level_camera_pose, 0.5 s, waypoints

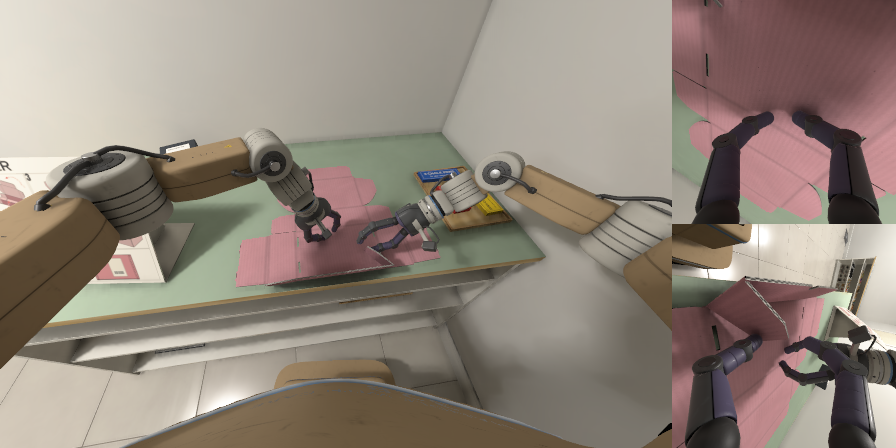R 78 458 307, -79 59 -16, -58 -81 -12, 47, tips 0 -34 145, 0 30 145. L -23 505 377, 29 94 19, -79 35 -51, 20, tips 0 17 144, 0 -20 146. Base. Head -2 51. Camera 527, 0 78 63, 100 0 0
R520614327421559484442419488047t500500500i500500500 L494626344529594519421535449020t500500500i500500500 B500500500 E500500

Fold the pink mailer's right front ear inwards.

R536613330428569505431428505053t500499501i500504502 L494630344529594519421535449048t500528507 B500499500 E498500
